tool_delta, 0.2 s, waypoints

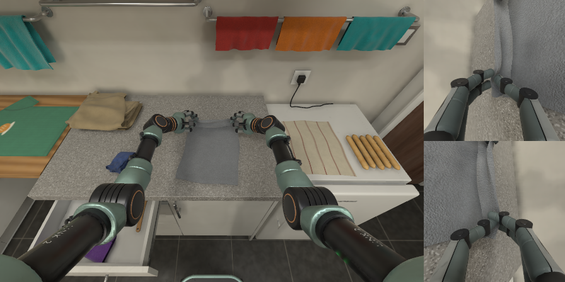R 101 625 633, -50 53 68, 1 -78 62, 0, tips 0 -3 143, 12 -3 143, -12 10 146. L -83 623 636, 51 53 67, -1 79 -62, 0, tips 0 7 146, 12 -8 147, -12 -11 147. Base. Head 0 50. Camera 837, 0 77 63, 100 0 0

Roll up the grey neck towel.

R500490500t500524484i500485490m500477488 L498508502t500466478i500526485m500525487 B500500500
